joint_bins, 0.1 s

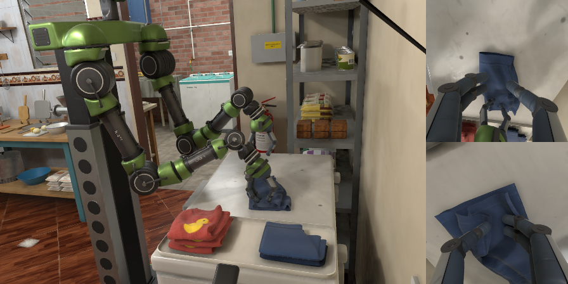R joints -25 11 102 -24 -73 -146, 576 -45 21, 11 2 -99, -98 18 -10, 20, tips 0 -19 146, 12 17 146, -12 18 146. L joints -11 14 120 -7 -95 -164, 545 130 132, 1 -9 -100, 99 10 0, 31, tips 0 24 145, 12 -23 147, -12 -23 147. Torso joints 605. Base. Camera 791 -1122 598, -32 90 -30, 95 31 -9

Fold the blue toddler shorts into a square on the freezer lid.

128 129 127 128 129 128 122 128 121 127 128 135 128 128 135 128 128 128 128 128 128 128 63 128 128 128 128 128 128 128 128 128 128 128 128 128
